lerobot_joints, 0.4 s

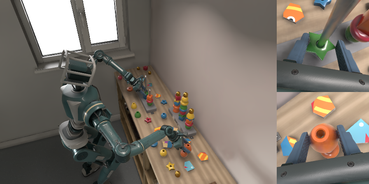R joints 112 96 -115 97 -128 57 55, 449 -650 89, 52 -47 -72, -67 -74 0, 52. L joints 115 16 -126 94 -96 22 41, 555 -49 100, 46 -52 -72, -75 -66 0, 50. Torso joints 292. Base. Camera -222 -1103 1166, 43 65 -63, 82 -57 -3
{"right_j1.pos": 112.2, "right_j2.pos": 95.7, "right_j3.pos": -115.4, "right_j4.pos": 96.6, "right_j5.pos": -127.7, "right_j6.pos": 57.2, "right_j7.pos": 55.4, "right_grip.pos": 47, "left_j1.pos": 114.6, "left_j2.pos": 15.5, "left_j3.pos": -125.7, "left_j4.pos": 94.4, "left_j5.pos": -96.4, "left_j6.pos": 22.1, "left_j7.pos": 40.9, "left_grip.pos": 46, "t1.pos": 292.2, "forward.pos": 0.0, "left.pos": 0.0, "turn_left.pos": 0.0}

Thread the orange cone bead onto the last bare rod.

{"right_j1.pos": 111.9, "right_j2.pos": 94.9, "right_j3.pos": -113.6, "right_j4.pos": 114.5, "right_j5.pos": -132.3, "right_j6.pos": 68.4, "right_j7.pos": 66.9, "right_grip.pos": 39, "left_j1.pos": 112.4, "left_j2.pos": 16.4, "left_j3.pos": -123.7, "left_j4.pos": 94.1, "left_j5.pos": -98.6, "left_j6.pos": 23.6, "left_j7.pos": 41.0, "left_grip.pos": 64, "t1.pos": 292.3, "forward.pos": 0.0, "left.pos": 0.0, "turn_left.pos": 0.0}
